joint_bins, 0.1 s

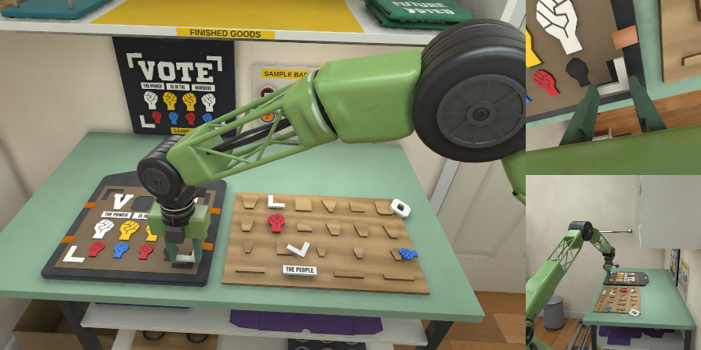R joints -18 53 70 1 57 75, 1000 307 39, 0 1 -100, -84 -54 0, 44. Torso joints 557. Base. Camera 572 606 648, 48 -63 -61, -79 -62 2

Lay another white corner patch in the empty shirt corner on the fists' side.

128 129 127 127 128 127 105 128 128 128 128
